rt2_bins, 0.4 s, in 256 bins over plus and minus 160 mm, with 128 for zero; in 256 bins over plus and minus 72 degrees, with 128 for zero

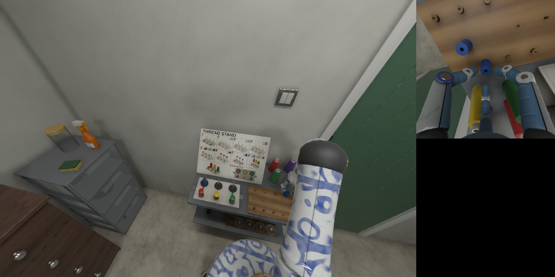R 544 -135 68, -1 0 -100, 64 77 0, 34, tips 0 -25 147, 22 13 146, -22 13 146. Base. Camera 21 176 784, 73 23 -65, 30 -95 0

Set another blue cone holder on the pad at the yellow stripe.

0 127 128 110 128 128 128 193 128 128 128 128 128 128 128 128 128 128 128 128
